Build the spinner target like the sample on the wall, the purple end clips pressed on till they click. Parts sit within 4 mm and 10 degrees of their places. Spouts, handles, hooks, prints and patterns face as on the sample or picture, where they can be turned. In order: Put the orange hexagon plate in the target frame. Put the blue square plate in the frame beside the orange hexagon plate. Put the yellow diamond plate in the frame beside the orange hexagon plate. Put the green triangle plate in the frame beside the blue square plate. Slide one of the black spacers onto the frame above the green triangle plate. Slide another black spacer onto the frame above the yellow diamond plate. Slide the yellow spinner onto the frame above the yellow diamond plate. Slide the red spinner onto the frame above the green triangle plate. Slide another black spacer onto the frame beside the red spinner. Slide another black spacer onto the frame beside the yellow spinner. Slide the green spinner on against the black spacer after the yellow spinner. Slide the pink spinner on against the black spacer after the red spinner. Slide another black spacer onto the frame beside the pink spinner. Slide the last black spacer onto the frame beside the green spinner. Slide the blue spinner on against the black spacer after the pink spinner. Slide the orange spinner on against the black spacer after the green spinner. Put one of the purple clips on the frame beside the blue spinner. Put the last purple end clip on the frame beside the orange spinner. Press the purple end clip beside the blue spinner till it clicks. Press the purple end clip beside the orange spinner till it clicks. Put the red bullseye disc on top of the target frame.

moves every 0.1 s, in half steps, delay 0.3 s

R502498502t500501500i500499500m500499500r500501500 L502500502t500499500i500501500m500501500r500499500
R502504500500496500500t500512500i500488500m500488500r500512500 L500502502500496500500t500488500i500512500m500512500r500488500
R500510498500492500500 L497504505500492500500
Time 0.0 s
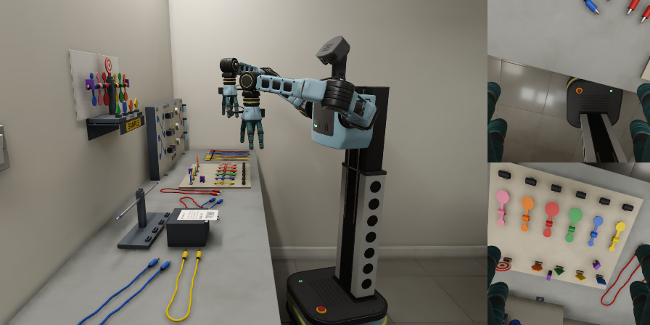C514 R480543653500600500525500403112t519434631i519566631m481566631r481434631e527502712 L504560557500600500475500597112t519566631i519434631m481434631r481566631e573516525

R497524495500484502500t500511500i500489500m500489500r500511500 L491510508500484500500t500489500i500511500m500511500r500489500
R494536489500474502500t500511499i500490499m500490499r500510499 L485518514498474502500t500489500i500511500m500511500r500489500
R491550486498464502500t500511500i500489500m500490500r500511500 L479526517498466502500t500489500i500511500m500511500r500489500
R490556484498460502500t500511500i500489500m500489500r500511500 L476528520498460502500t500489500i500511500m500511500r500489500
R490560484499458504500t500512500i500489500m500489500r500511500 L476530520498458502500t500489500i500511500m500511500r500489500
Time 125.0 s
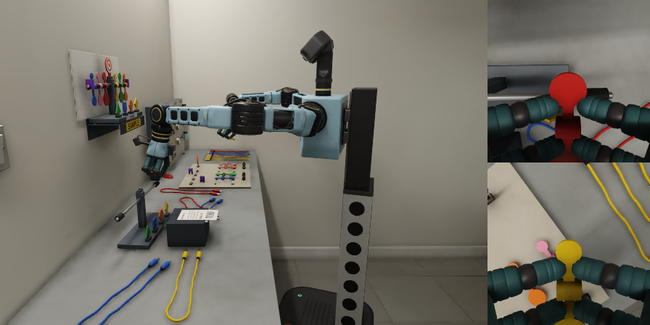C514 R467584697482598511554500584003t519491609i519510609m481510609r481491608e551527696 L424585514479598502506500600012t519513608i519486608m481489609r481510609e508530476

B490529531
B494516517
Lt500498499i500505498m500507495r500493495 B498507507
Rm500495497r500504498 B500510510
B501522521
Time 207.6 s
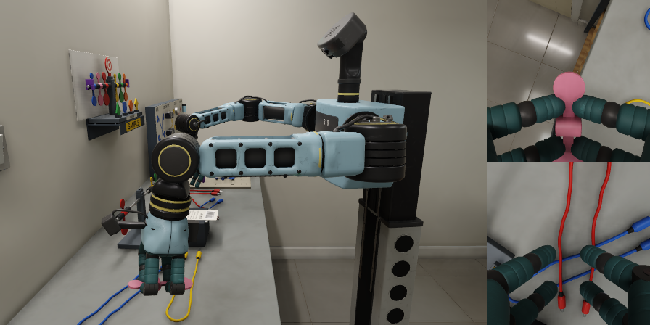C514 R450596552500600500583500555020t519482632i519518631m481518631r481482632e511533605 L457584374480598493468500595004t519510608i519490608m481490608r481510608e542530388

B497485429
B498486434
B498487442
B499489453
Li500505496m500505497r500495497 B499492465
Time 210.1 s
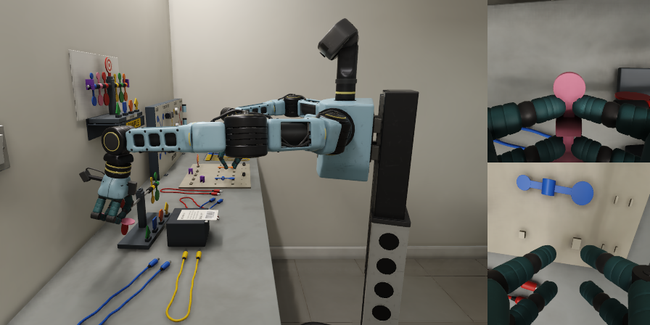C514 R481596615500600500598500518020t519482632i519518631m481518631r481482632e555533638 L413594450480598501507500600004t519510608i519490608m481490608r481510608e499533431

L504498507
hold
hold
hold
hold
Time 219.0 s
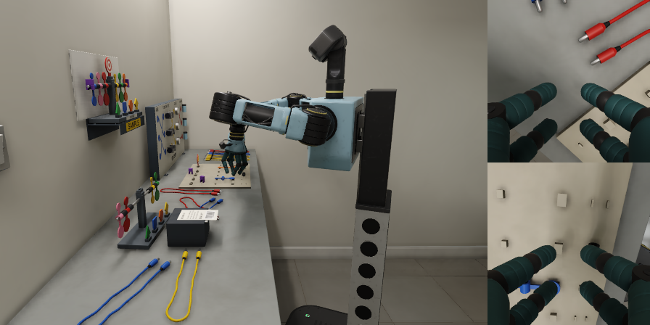C514 R490596661500600500600500509020t519482632i519518631m481518631r481482632e566533680 L487596600490599496427495568020t519518631i519482631m481482631r481518631e484525532

B516463484
B512474488
B506485493
hold
hold
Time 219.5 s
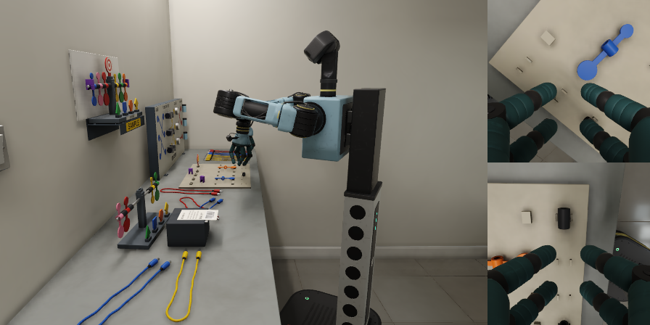C514 R500596696499600500600501501020t519482632i519518631m481518631r481482632e576533706 L492596635489599497432495573020t519518631i519482631m481482631r481518631e483525563

hold
hold
hold
hold
hold
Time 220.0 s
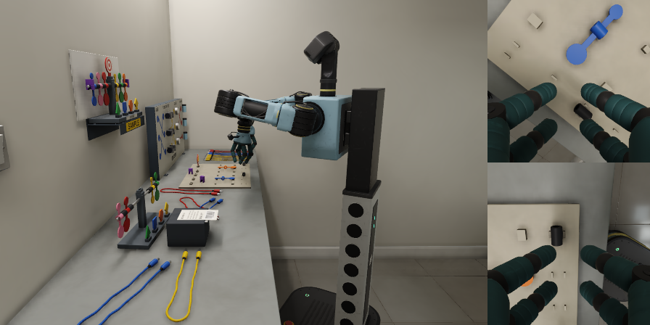C514 R500595697500600501600500501020t519482632i519518631m481518631r481482632e577533707 L493596636490599497432495573020t519518631i519482631m481482631r481518631e484525565

hold
hold
hold
hold
R497508505 L502502500500496500500
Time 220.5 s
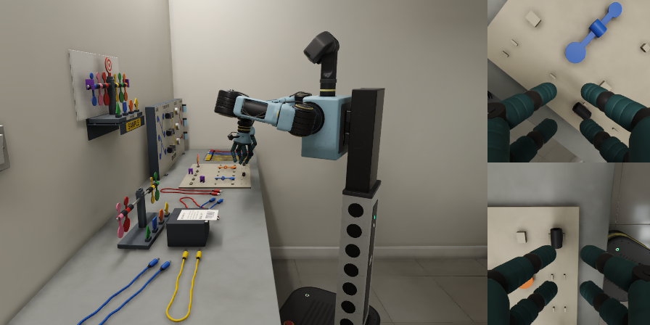C514 R501596698500600500600500501020t519482632i519518631m481518631r481482632e577533707 L493596637490599497432495573020t519518631i519482631m481482631r481518631e484525565

R492520512 L502504502502490500500
R486536521 L505508503502480498500
R482546529 L505510505503470497500
R483544526 L506514509503464495500
R486534519 L506516511503460495500
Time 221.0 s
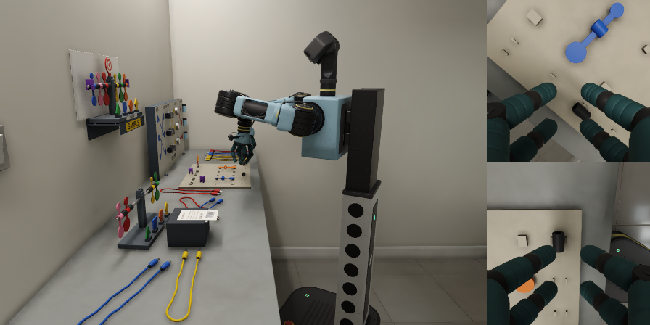C514 R499599700500600500600500501020t519482632i519518631m481518631r481482632e575534707 L493597638490599497428495569020t519518631i519482631m481482631r481518631e484525566

R494518511 L508516510503460495500
L508516509503458497500
L506516509505458497500
L506516509505458495500
R499498496500502500500 L506518509505458495500
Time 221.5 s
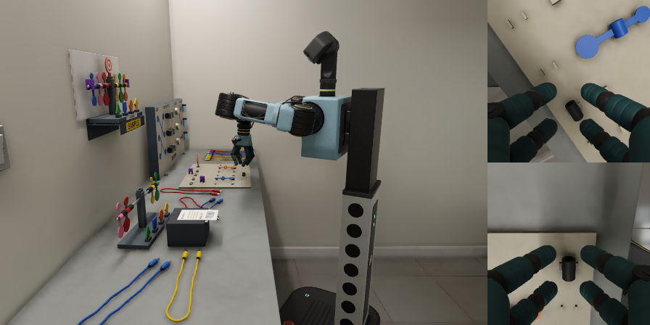C514 R496606705500600500600500501020t519482632i519518631m481518631r481482632e572538705 L494600640494600497411496545020t519518631i519482631m481482631r481518631e484528568

L508518509503460495500
L508516509503462495500
L506514507503464497500
L505510505503470497500
L505508503502480498500
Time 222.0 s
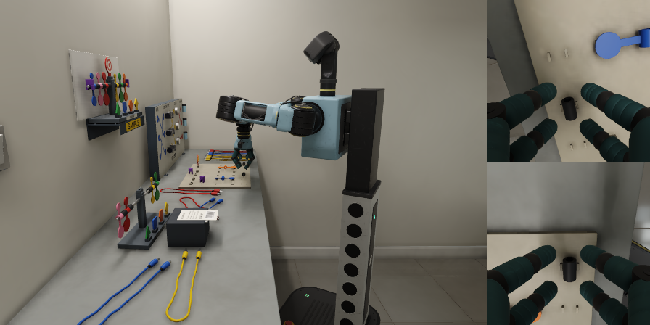C514 R496606704500600500600500500020t519482632i519518631m481518631r481482632e572538705 L496604643499600498401499515020t519518631i519482631m481482631r481518631e485531570

L502504502502490498500
hold
L502498498
hold
hold
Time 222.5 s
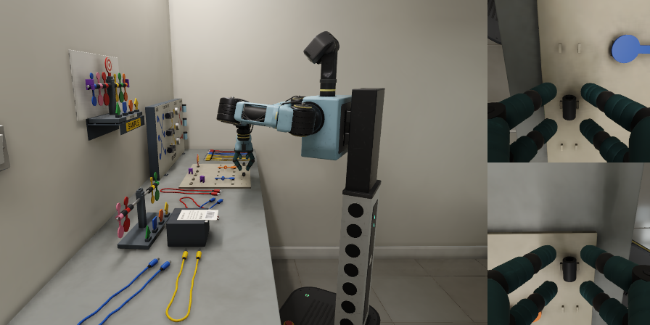C514 R496606704500600500600500500020t519482632i519518631m481518631r481482632e572538705 L496606644501600500400501500020t519518631i519482631m481482631r481518631e485532571

hold
hold
hold
R499498496
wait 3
R503504497 L500504498500498502500
R503510497 L500512498
R503522497 L500524498
R502532498 L500532498500498500500
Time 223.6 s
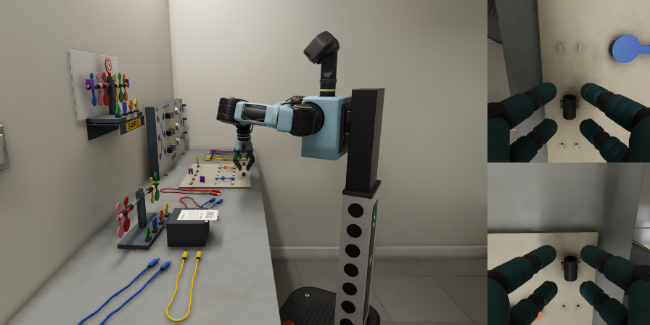C514 R496606704500600500600500500020t519482632i519518631m481518631r481482632e572538705 L497606644501600500400501500020t519518631i519482631m481482631r481518631e485532571

R502536498 L500536498
R502534498 L500534498
R502522498 L502524498
R502512498 L502514498
hold
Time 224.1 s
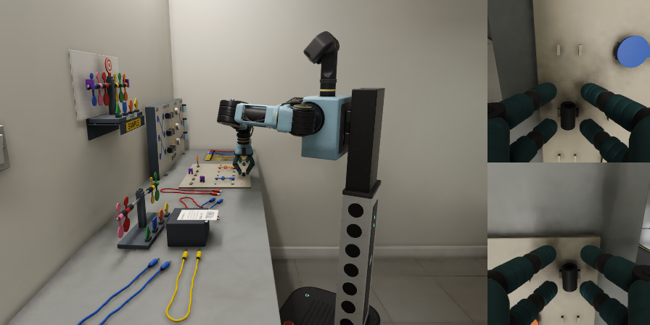C514 R496612704500600500600500500020t519482632i519518631m481518631r481482632e571541705 L496612644500600500400500499020t519518631i519482631m481482631r481518631e485535572

hold
R502500498
Rr500501499
hold
Rt500500499 Lm500508500r500492500
Lm500513498r500487498
Lm500513498r500488498
Lm500514497r500486497
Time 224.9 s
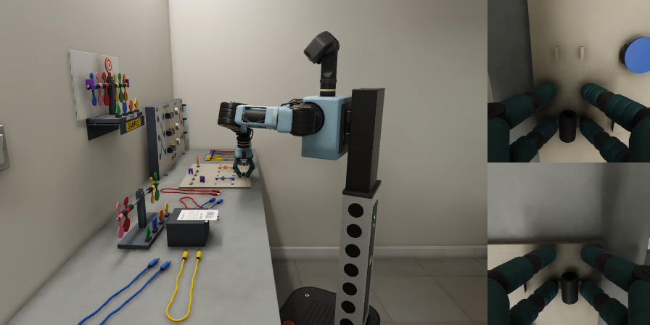C514 R496614704500600500600500500020t519482631i519518631m481518631r481482631e571541705 L496615644500600500400500499020t519518631i519482631m481482631r481518631e485536572

Rm500501500 Lm500515496r500485496
hold
hold
hold
hold
hold
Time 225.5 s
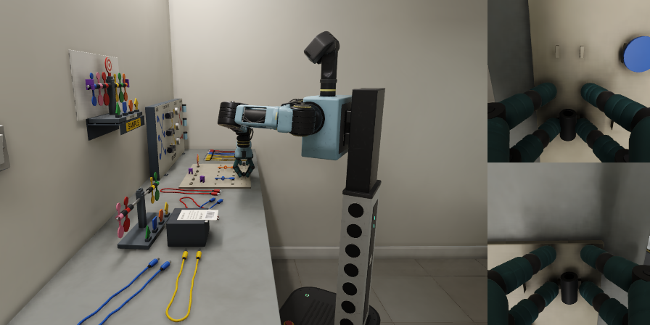C514 R496615704500600500600500500020t519482631i519518631m481518631r481483631e571541704 L496614644500600500400500499020t519518631i519482631m481486633r481513632e485536572

Rm500495500r500513498
Rm500487498
Rr500512498
Rr500512498
Rr500513497
hold
Rr500513496
hold
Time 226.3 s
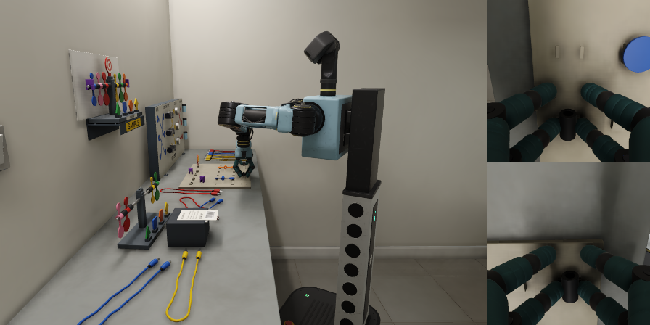C514 R496614704500600500600500500020t519482631i519518631m481515632r481489632e571541705 L496614644500600500400500499020t519518631i519482631m481486633r481513633e485536572

Rm500488496
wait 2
R503500497 L502500498
R503494497 L499494496
R502480500 L496478493
R498464500502502500500 L491462486500500502500
R490450502503510503500 L476452466501504504500
R483442506503518505500 L460452445501506506500
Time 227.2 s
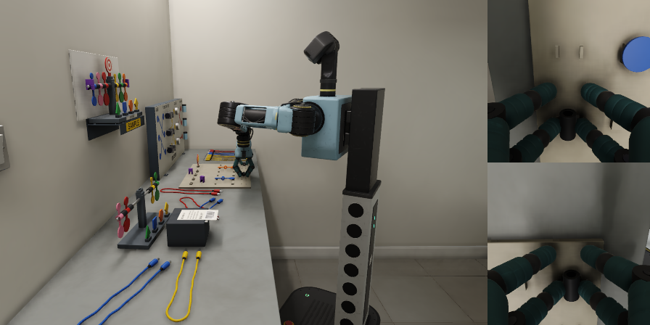C514 R496613704500600500600500500020t519482631i519518631m481516633r481490632e571541705 L496613644500600500400500499020t519518631i519482631m481486633r481513633e485535571

R474442512502528510500 L440458423501508506500
R465442516503534512500 L427464407499510506500e478472409
R461446519504538511500 L419470401500510508500e483476401
R459446519505540513500 L419470399500510508500e490476398
R459448519505540513500 L419470399500510508500
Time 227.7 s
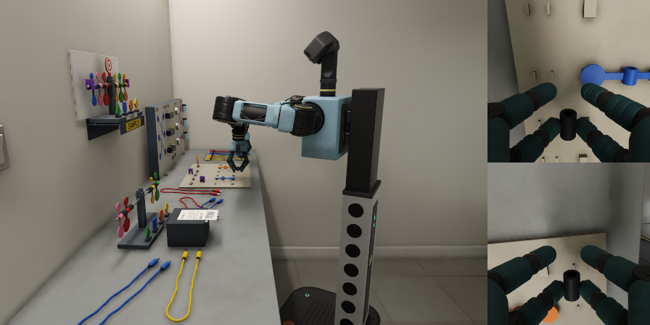C514 R491601707495600502599505485020t519482631i519518631m481516633r481490632e571536704 L486603632496600501400496503020t519518631i519482631m481486633r481513633e481529557

R459448519505540515500 L419468399500512508500
R461450519505538513500 L418470397500512508500
R465454518505534513500 L418470397500510508500
R474464514504528509500 L419470399500510510500
R484474510504520507500 L419470399500510510500
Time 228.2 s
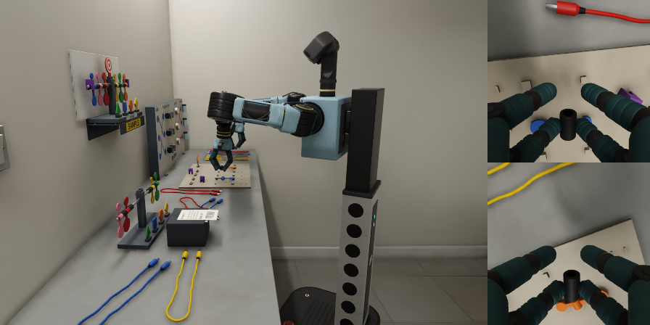C514 R482590711487599508588515456020t519482631i519518631m481516633r481490632e566532701 L468597610490599503401490511020t519518631i519482631m481486633r481513633e480525533

R493486504 L419470399500510510500
L419470401500510508500
L422470404500510508500e527502443
L427472409500510508500
L444478428500508508500
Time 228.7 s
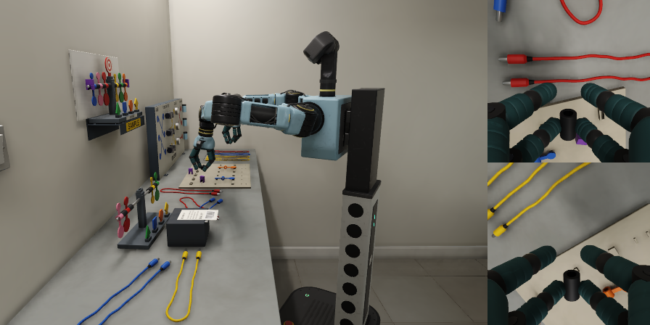C514 R477585713483598512581520445020t519482631i519518631m481516633r481490632e563531699 L449590587484599505403483519020t519518631i519482631m481486633r481513633e486527513

L460484449
L478490474
hold
L500498498
L504498499498500502500
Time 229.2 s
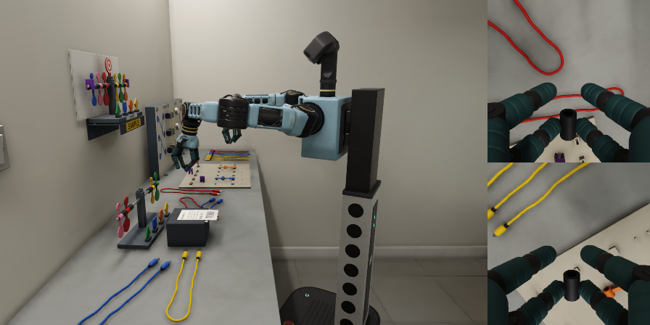C514 R477585713483598512581521445020t519482631i519518631m481516633r481490632e563531699 L437586573480598506405479524020t519518631i519482631m481486633r481513633e491528505

L504498499
hold
hold
hold
R504498501 L502500502
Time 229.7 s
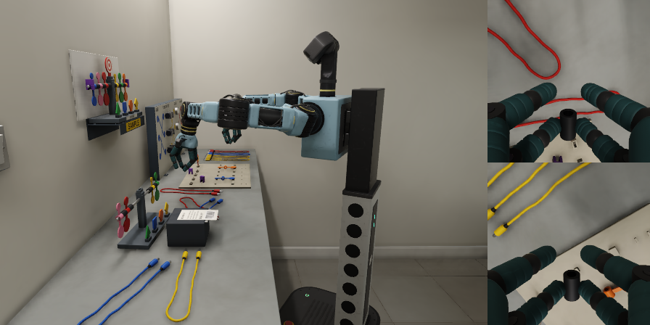C514 R477585713483598512581521445020t519482631i519518631m481516633r481490632e563531699 L437586572479598506405478524020t519518631i519482631m481486633r481513633e491528505

R505500503 L505498503
L505498503
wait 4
B497506502
B493515506
R503496493 B488526510
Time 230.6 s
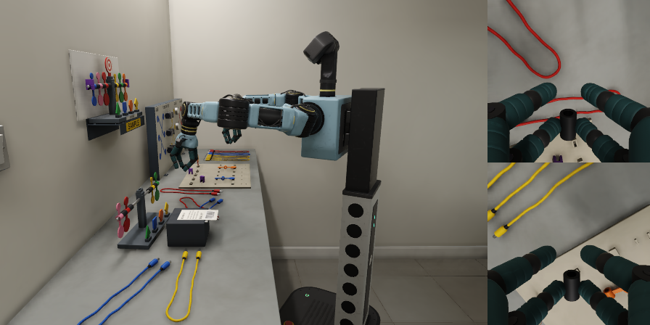C514 R477585714483598512581521445020t519482631i519518631m481516633r481490632e563531699 L437586573479598506405478524020t519518631i519482631m481486633r481513633e491528505

B483536514
B479546517
B476552520
B473556522
B472558523
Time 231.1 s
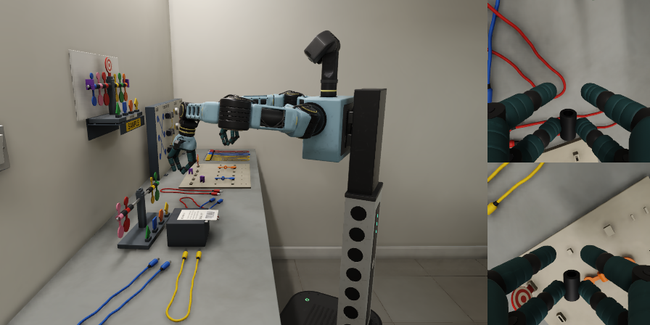C514 R472585696483598511583520447020t519482631i519518631m481516633r481490632e558531681 L437585554479598504405478521020t519518631i519482631m481486633r481513633e493528484

B472559522
B473557522
B475554521
B478548519
B481540515
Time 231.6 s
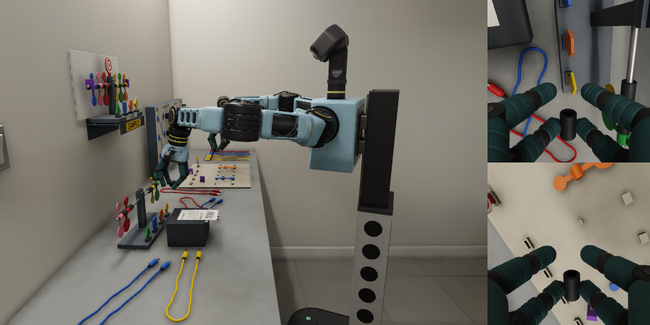C514 R462585651482598510587521454020t519482631i519518631m481516633r481490632e548531643 L438586507479598503403478513020t519518631i519482631m481486633r481513633e500528442

B485531512
B490521508
B495511504
R501502506498500500500
hold
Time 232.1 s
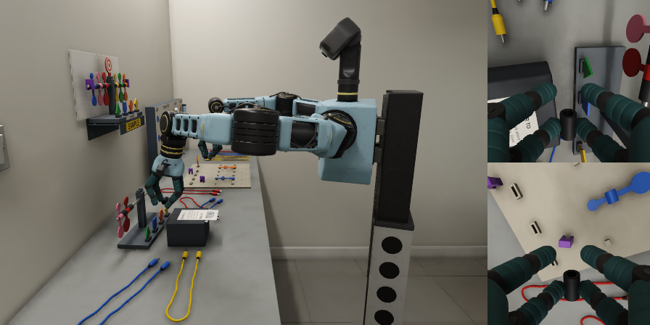C514 R456585618481598509589521460020t519482631i519518631m481516633r481490632e543531619 L441586472479598502403478507020t519518631i519482631m481486633r481513633e506528415

hold
hold
R505494495
hold
hold
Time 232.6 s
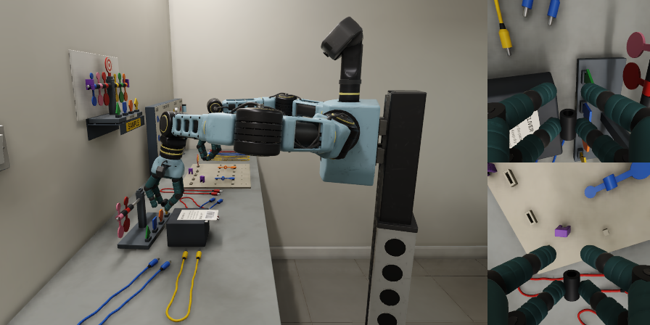C514 R456585618481598508589520460020t519482631i519518631m481516633r481490632e543531618 L442586471479598501403479507020t519518631i519482631m481486633r481513633e506528414

hold
L494490493
L484480481
L463466461
L447456446
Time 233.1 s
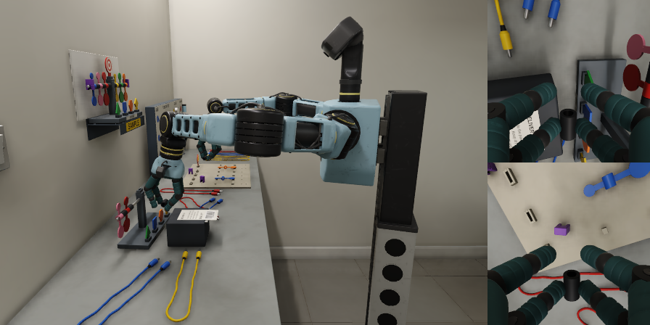C514 R456585617481598508589520460020t519482631i519518631m481516633r481490632e543531618 L442586471479598502403479507020t519518631i519482631m481486633r481513633e506528414

L432454433500500500500
L422464425
L422486423500502500500
L424512424
L435542436
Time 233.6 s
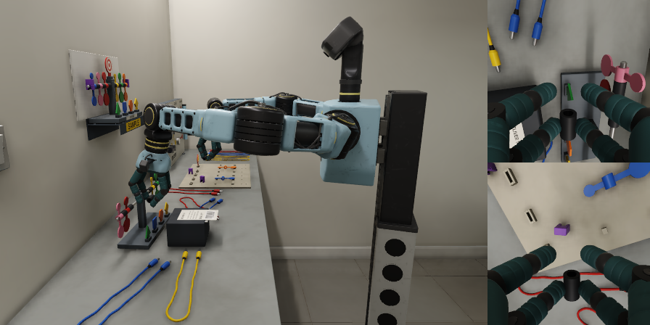C514 R456585617481598508589521460020t519482631i519518631m481516633r481490632e543531618 L431578460479598502402479507020t519518631i519482631m481486633r481513633e505527415

L446564450500500502500
L462568475
L477556497
L489534515
L498516521
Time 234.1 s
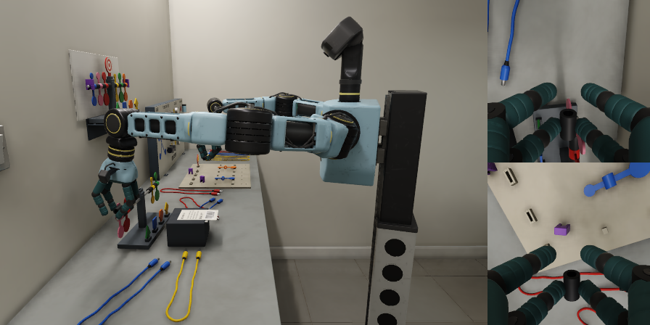C514 R456585617481598508589521460020t519482631i519518631m481516633r481490632e543531618 L416584446480598504402480508020t519518631i519482631m481486633r481513633e500530421

L504504518
hold
hold
hold
L503498503
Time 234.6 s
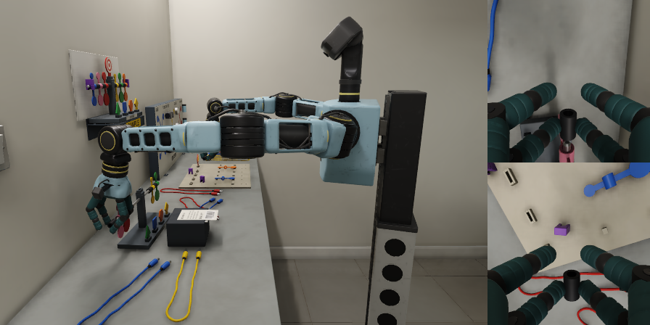C514 R456585617481598508589520460020t519482631i519518631m481516633r481490632e543531618 L413591448479598503402479507020t519518631i519482631m481486633r481513633e498531424

L504498507
L504498511
L503498516
L504498520e493490514
L505498525e493492514
L507496531
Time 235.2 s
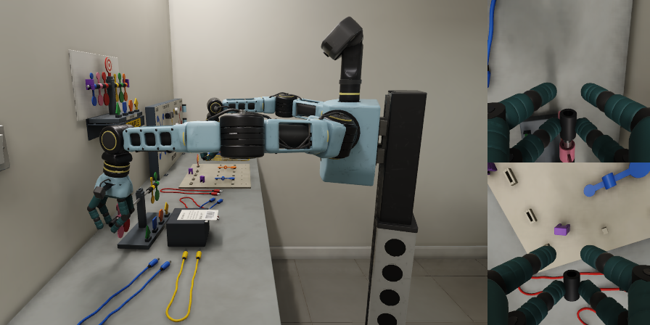C514 R456585617481598508589520460020t519482631i519518631m481516633r481490632e543531618 L413591449479598503403479508020t519518631i519482631m481486633r481513633e498531424

L506496538
L505498534
L504500526
hold
hold
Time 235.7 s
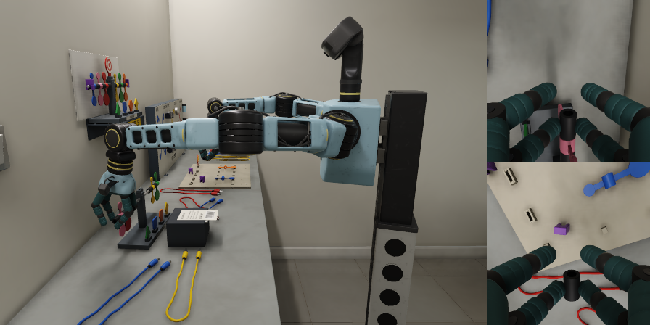C514 R456585617481598508589521460020t519482631i519518631m481516633r481490632e543531618 L414591455479598503403479508020t519518631i519482631m481486633r481513633e497530426

hold
hold
Lt500503501i500497501m500511496r500489496
Lt500514504i500486504m500496502r500505502
L502500502t500531504i500469504m500475504r500526504
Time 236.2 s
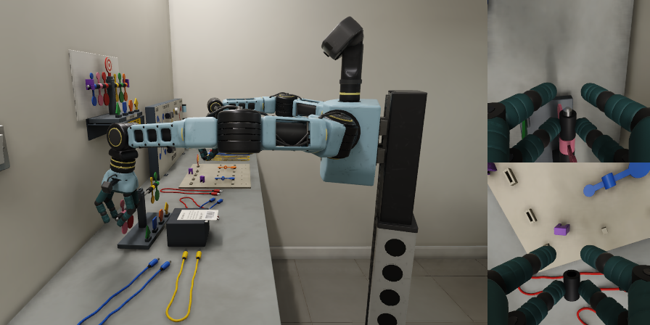C514 R456585617481598508589520460020t519482631i519518631m481516633r481490632e543531618 L414591457479598503403479508020t519518631i519482631m481486633r481513633e496530427

Lt500538501i500463501m500461502r500548500
Lt500531498i500465497m500461499r500540499
Lt500518496m500469495r500531495
Lt500510497i500487496m500480494r500517495
Lt500505498m500488496
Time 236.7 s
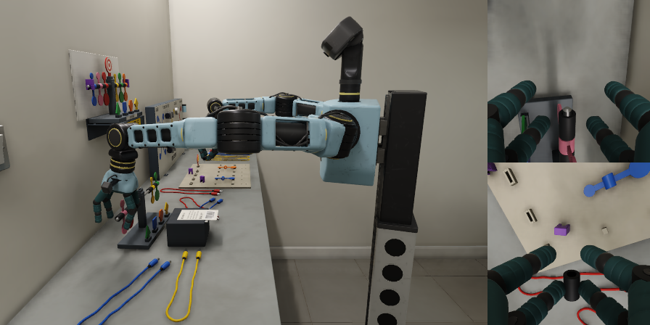C514 R456585617481598508589520460020t519482631i519518631m481516633r481490632e543531618 L414591458479598503402479508084t519552635i519452635m481460637r481542637e496530427

hold
L504490501t500489499i500511499m500510499r500490499
L504476501t500488500i500512500
L508458507500504500500t500489500i500512500m500511500r500489500
L516442517498510498500t500488500i500512500m500511500r500489500
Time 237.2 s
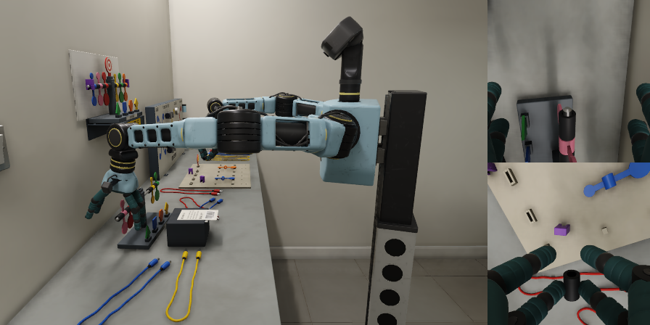C514 R456585617481598508589520460020t519482631i519518631m481516633r481490632e543531618 L414591458479598503403479508112t519566631i519434631m481435631r481565631e497530427

L531444532497520497500t500488497i500512498m500511498r500489498
L545456548495530497500t500489493i500512493m500511495r500489495
L556472560495538497500t500485484i500513486m500512487r500488487
L559480565495542495500t500485484i500516483m500516483r500483483
L562484569495544495500t500488487i500513486m500514485r500486485
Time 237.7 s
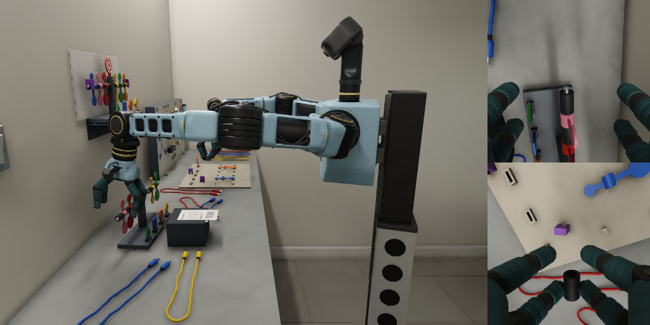C514 R456585617481598508589520460020t519482631i519518631m481516633r481490632e543531618 L417581461480598504403480515074t519544630i519454630m481454631r481547631e498526426

L562484570495546495500t500491492i500510490m500511489r500489489
L562486570495546495500t500492496i500509494m500509493r500492493e495488513
L562488569495546495500t500498498i500507497m500508496r500493496e494482518
L562490569494546493500t500497499i500502498m500502498r500498498e492486520
L562492569494546493500i500503499m500503499r500497499
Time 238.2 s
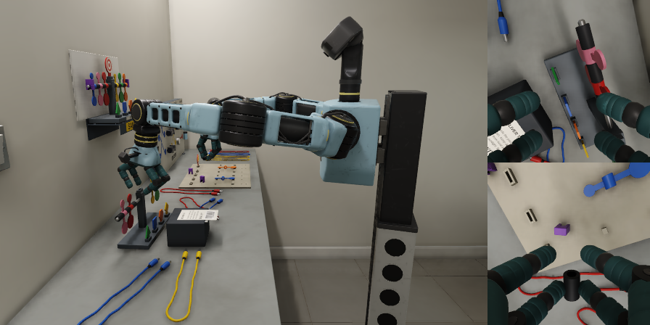C514 R456585617481598508589520460020t519482631i519518631m481516633r481490632e543531618 L430577476484599505413484547036t519525611i519473612m481473612r481527612e498524425

L562496570497544495500t500497499i500503498m500503498r500497498
L562502569497544495500t500499500i500501500m500501500r500499500
L562510569495544495500i500501500m500501500r500499500
L562520569495546495500
L562528569495546495500
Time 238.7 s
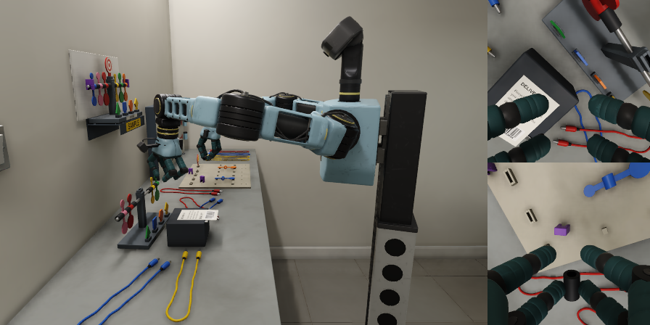C514 R456585617481598508589520460020t519482631i519518631m481516633r481490632e543531618 L443576492490599505434489574025t519521609i519479609m481479609r481521609e497522429

L562534569497546495500
L564536568497544495500e481504547
L562538569495544495500e482502551
L561538567495544495500
L559536565495542495500
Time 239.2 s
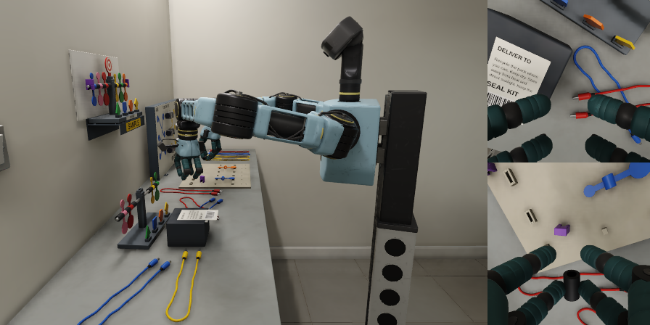C514 R456585617481598508589520460020t519482631i519518631m481516633r481490632e543531618 L456581507496600503464495593025t519521609i519480609m481479609r481521609e493523438

L551530557497536497500
L539522541500528498500
L526514525500518498500
hold
hold
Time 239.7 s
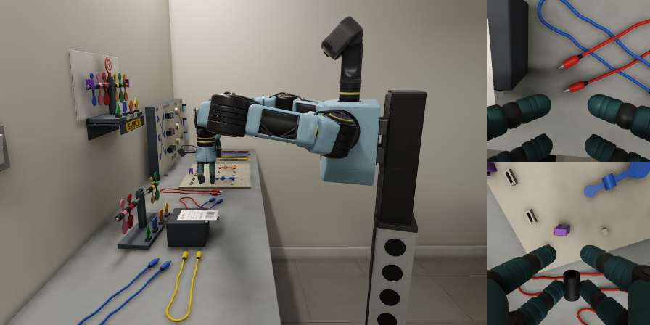C514 R456585617481598508589520460020t519482631i519518631m481516633r481490632e543531618 L468589522500600500494500600025t519521609i519480609m481480609r481521609e489524449

hold
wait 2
L502498498
L499498496
hold
hold
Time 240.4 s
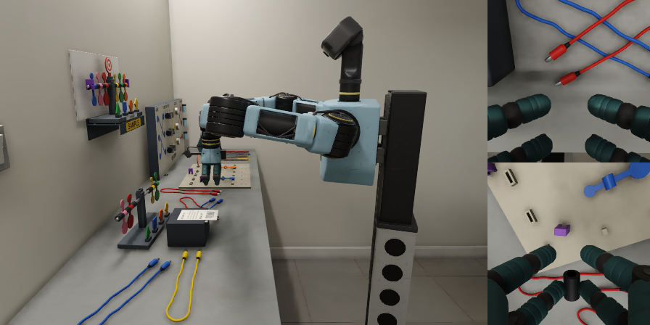C514 R456585617481598508589520460020t519482631i519518631m481516633r481490632e543531618 L470591524500600500500500600025t519521609i519480609m481480609r481521609e489524450

hold
B500500501
B501502509
B502506525
L501500496 B503510542
B504513555
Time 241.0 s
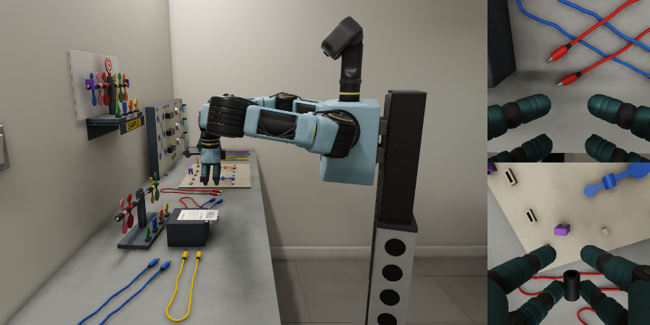C514 R455585616481598508590520461020t519482631i519518631m481516633r481490632e542531617 L470590522500600500499500600025t519521609i519480609m481480609r481521609e489524449

B505515563
B505516566
B505515564
B504513556
B503510544
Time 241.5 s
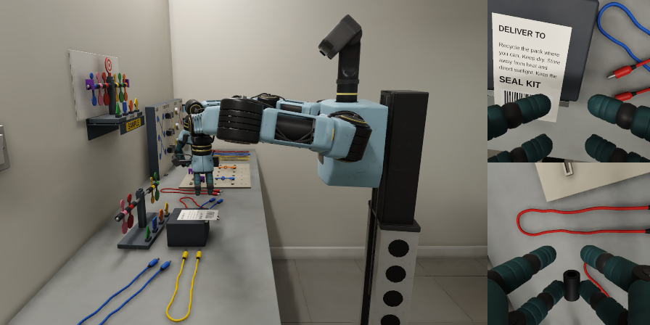C514 R432585579480598504596520480020t519482631i519518631m481516633r481490632e518531599 L466591491500600500479500598025t519521609i519480609m481480609r481521609e500524423

B502507528
hold
hold
hold
hold
